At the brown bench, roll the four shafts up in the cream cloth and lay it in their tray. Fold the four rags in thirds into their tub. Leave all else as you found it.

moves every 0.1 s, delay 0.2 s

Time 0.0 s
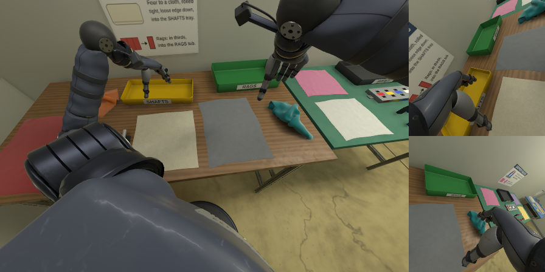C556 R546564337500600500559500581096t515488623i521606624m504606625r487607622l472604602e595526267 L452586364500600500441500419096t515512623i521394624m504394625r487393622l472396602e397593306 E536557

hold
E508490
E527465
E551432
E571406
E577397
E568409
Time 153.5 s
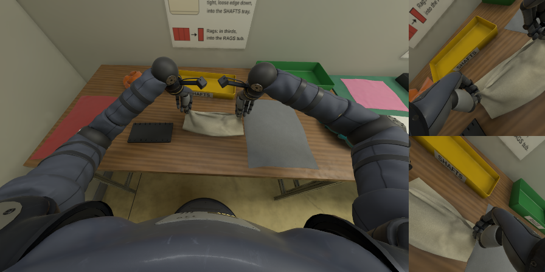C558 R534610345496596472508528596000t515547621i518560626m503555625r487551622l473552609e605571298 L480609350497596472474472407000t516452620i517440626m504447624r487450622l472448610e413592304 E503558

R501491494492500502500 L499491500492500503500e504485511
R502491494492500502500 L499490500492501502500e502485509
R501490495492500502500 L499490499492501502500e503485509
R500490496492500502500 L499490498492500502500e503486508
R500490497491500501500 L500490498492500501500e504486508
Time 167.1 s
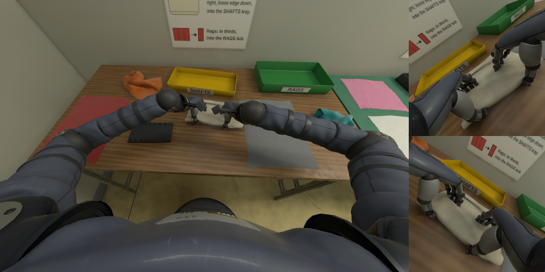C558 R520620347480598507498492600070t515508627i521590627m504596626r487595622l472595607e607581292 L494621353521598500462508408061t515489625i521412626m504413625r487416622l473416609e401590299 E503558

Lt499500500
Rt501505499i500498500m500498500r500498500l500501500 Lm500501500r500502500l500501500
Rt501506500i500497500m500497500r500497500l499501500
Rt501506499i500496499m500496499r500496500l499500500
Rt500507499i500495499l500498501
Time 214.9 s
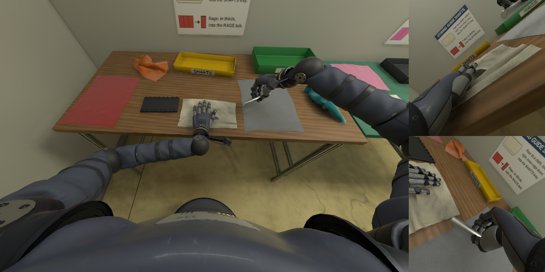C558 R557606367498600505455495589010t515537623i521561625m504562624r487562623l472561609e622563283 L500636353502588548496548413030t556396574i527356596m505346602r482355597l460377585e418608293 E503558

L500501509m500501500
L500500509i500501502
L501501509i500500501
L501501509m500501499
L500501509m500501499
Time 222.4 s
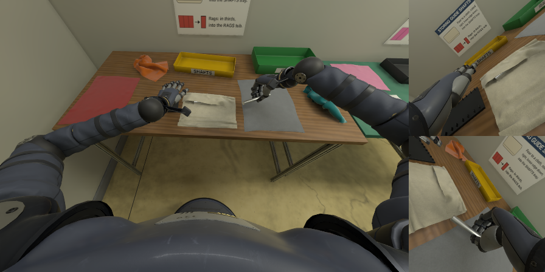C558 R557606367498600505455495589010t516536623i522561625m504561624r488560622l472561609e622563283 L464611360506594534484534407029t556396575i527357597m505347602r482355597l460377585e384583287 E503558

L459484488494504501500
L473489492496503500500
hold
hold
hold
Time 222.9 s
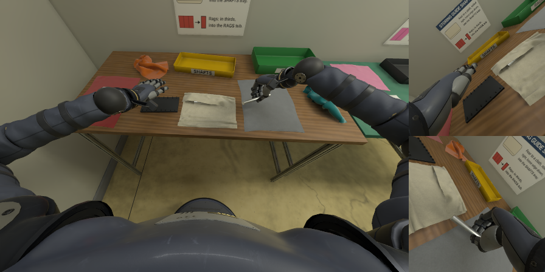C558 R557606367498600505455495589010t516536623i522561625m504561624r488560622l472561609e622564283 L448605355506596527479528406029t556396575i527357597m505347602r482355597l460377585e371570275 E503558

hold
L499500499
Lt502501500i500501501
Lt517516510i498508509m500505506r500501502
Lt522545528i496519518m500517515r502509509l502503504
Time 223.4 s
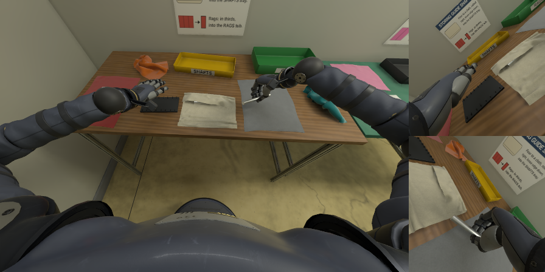C558 R557606367498600505455495589010t516536623i522561625m504561624r488560622l472561609e622564283 L448605355506596527479527406029t556396575i527357597m505347602r482355597l460377585e371570275 E503558

Lt503573544i495528522m499531520r503518515l505508510
Lt461589541i496528518m499535515r504532520l509514514
Lt441575522i498519510m500529509l509515513
Lt453544505r502518508l506510508
Lt477520497r501508503l503505504
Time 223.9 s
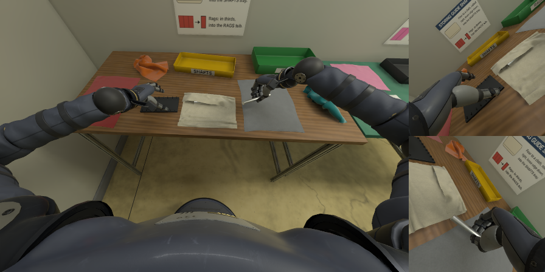C558 R557606367498600505455495589010t516536623i522561625m504561624r488560622l472561609e622563283 L448605355506596527479527406088t540492626i521391623m504387624r486385619l469390598e371570275 E503558

Lt492507498
R491499500500503500500 L500500500499500500500t496498501i500501501m500501500r500505501l501503502
R472499499500509500500 L500500498497500501500t498490502i500504501m500503500
R455500499500513500500 L500500497496500501500t499496501i500505501m500505500r500505500l501503502
R450500499500515500500 L499500497496500501500t500498500i500506501r500505500l500503502
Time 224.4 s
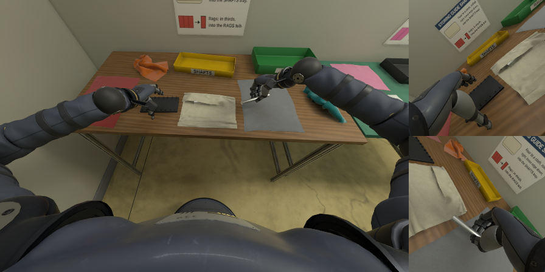C558 R552606367498600505460495591010t516536623i522561625m504561624r488560622l472561609e619564285 L448605355506597525479526406096t515507625i521396624m504394625r487396622l472397603e371570276 E503558

R451500499500516500500 L499499497496500501500t500498500i500507501m500510500r500504500l500503502
R454500499500516500500 L500499496495500501500t500497500m500505500r500505500l500504502
R457502498500514500500e464503528 L500500496495500501500t500497500i500504500m500505500r500505500l500504502
R462505499500511500500e466504523 L500501497496500501500t500498500i500503500m500505500r500505500
R466507499500508499500e469506518 L500501496497499501500t500496500i500503500r500505500l500503501
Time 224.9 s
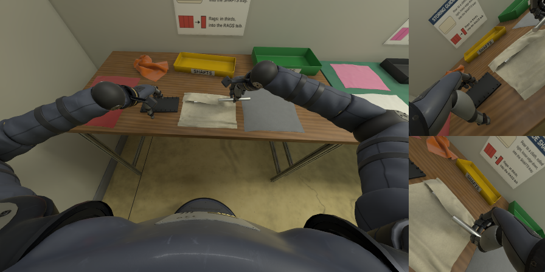C558 R527607366499600505487495599010t516536623i522561625m504561624r488559622l472561609e602568301 L447605352504599517478517404083t515502625i521405626m504403625r487403622l472403606e372569277 E503558

R470509499500507500500e470507515 L500501496497499501500i500503500m500505500r500505500l501504502
R471509499501507500500 L501501496497499501500t500491500i500508500m500505500r500505500
R472510499500507500500 L500501496497499500500i500503500m500505500r500505500l500506502
R472510499500507500500 L500501496498499500500t500491500i500508500m500505500r500505500l500508501
R475510499500507500500 L500501496498498501500t500499500i500503500m500505500r500505500
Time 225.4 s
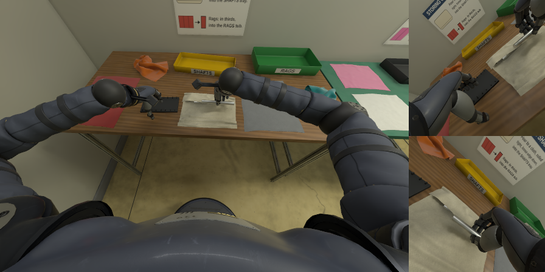C558 R512611366500600505500495600009t516536623i522561625m504561624r488559622l472561609e589571307 L448606351502599512480512403069t515495625i521412626m504411625r487410622l473408608e372569278 E503558

R480509499500505500500 L501501496497498501500t500499500i500503500m500505500r500505500l500505500
R487508500 L501501497t500499500i500504500m500505500r500505500l500503500
R493508500 L502501498498498500500t500492500m500505500r500505500l500505500
R496508500 L502502498498497500500m500505500r500505500
R498508500 L502502498t500492500i500505500m500505500r500505500l500504500
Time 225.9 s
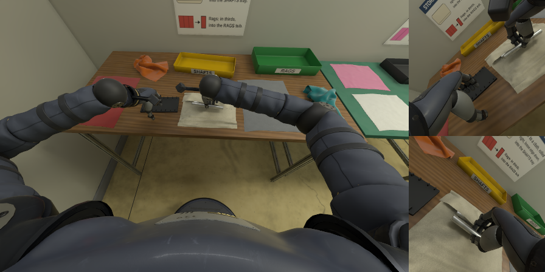C558 R501617366500600505508495600009t516536623i522561625m504561624r488559622l472561609e576575311 L448607348501600507483507402055t515489625i521419626m504419626r487419622l472419609e373569279 E503558

R499508500 L502502498499498501500t500496500m500505500r500504500l500503500
R499506499 L502501498499498501500i500505500r500503500
R500503499 L501500499t500494498i500504499m500502499
Lt500499500i500502500m499500500
R500500500500501500500 Lt500501500i500501500
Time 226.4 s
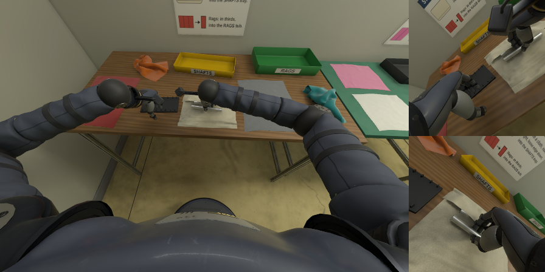C558 R501620366500600505508495600009t516536623i522561625m504561624r488559622l472561609e575577310 L449608348500600505486505401040t515480625i521425626m505426625r488425622l472423609e374570281 E503558

Rt502526488i498481492m500495498r500499500 L500500500
hold
hold
R500501500e501497501
R500503500
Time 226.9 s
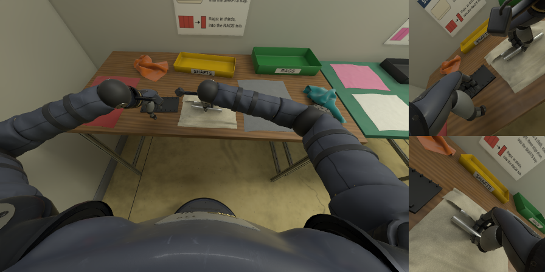C558 R501620366500600505509495599009t516536623i520561625m504561624r488559622l472561609e575577311 L449608348500600505486505401040t515481625i521426626m504425625r488425622l472423609e374570281 E503558

R501503500
R501503500t502521491i500485494m501497499
Rt501517494i500487495m501498500
Rt501510497i500493498m500499500r500499500
Rt500501500i500499500m499499500r500499500
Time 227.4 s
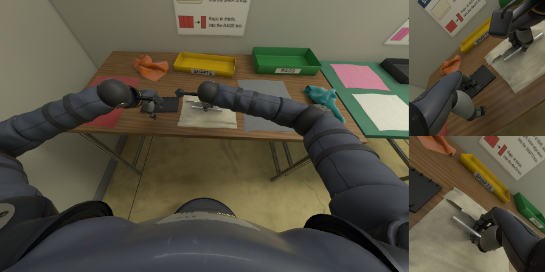C558 R501621366500600505509495599010t516536623i520561625m504561624r488559622l472561609e575577311 L449608348500600505486505401040t515481625i521426626m504425625r488425622l472423609e374570281 E503558

Rt500499500i500501500m499501500r500501500l500502500
Rt500498500i500502500m500502500r500503500l500503500
hold
hold
Rt500497500i499503500m500502500r500503500l500503500
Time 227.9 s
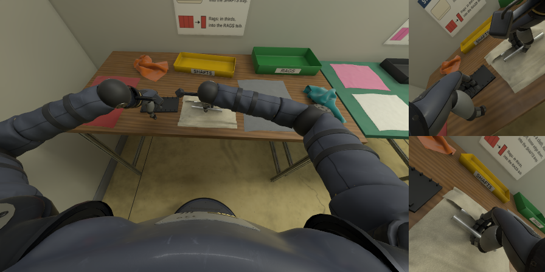C558 R501621366500600505509495599015t516534623i520564625m504563624r488561622l472563609e575577311 L449608348500600505486505401040t515481625i521426626m504425625r488425622l472423609e374570281 E503558

Rm500500499
Rt500496500i500502500
Ri500499500
R500499499t500496500
R500497499t500494501i500499500m500501501r500503500l500504500
R500495500t499493501i501500500m500502501
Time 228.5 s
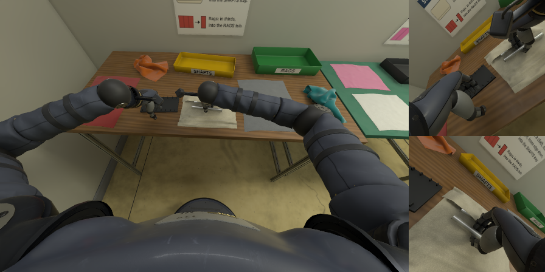C558 R501622366500600505509495599018t516532623i520566625m504563623r488565622l472566609e575577311 L449608348500600505486505401040t515481625i521426626m504425625r488425622l472423609e374570281 E503558

R500495500t499497501i501501500m500502501r500502499
R500493499t500500501m500502501
R501490499l501500500
R501487499t500501500m500501501
R501487498
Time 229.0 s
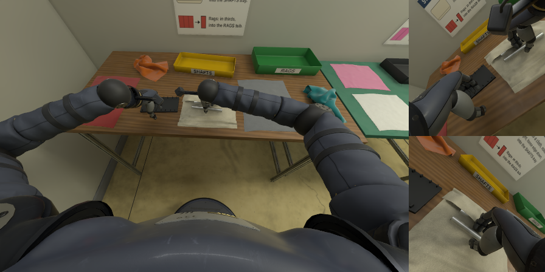C558 R501619365500600505509495599025t515526624i521566625m504566625r488567621l472570609e576575311 L449608348500600505486505401040t515481625i521426626m504425625r488425622l472423609e374570281 E503558

R508488494t500499500i500502500m500502500r500502500l500501500
R521489487500499500500
R530491481500498500500t500497500i500503500m500503500r500503500l500503500
R534493479e536495487
R534493478500498500500t500497500i500503500m500503500r500502500l500503500e536493485
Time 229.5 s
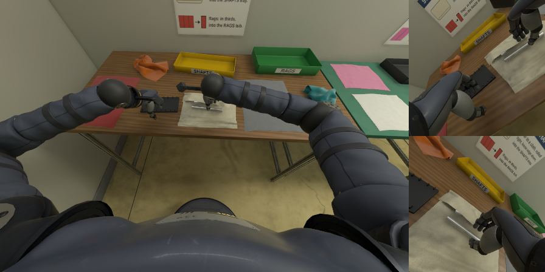C558 R505613363500600505508495600026t515526624i521568625m504568625r488569621l473570609e581574310 L449608348501600505486505401040t515481625i521426626m504425625r488425622l472423609e375570281 E503558

R533492479t500498500
R526493483
R513496491499499500500
hold
R499501500
